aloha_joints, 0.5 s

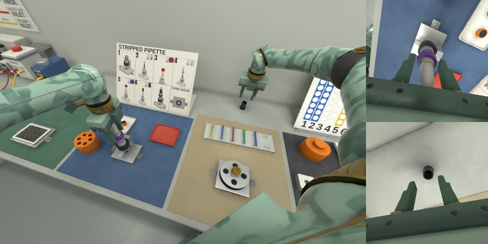R joints 100 65 -114 62 -107 76 -152, 514 -593 85, 9 -12 -99, -79 -61 0, 43. L joints 97 9 -98 72 122 -99 148, 536 22 132, -1 1 -100, 82 -57 -1, 46. Torso joints 314. Base. Head -28 48. Camera 145 -37 546, 59 -31 -74, -47 -88 0
[1.696, 0.158, -1.718, 1.261, 2.132, -1.720, 2.591, 0.42, 1.740, 1.136, -1.997, 1.082, -1.861, 1.332, -2.652, 0.39, 0.314, 0.000, 0.000, 0.000, -0.488, 0.839]

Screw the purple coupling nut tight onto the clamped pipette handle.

[1.676, 0.161, -1.687, 1.266, 2.114, -1.750, 2.409, 0.24, 1.741, 1.137, -1.997, 1.084, -1.863, 1.332, -2.650, 0.39, 0.314, 0.000, 0.000, 0.000, -0.487, 0.839]
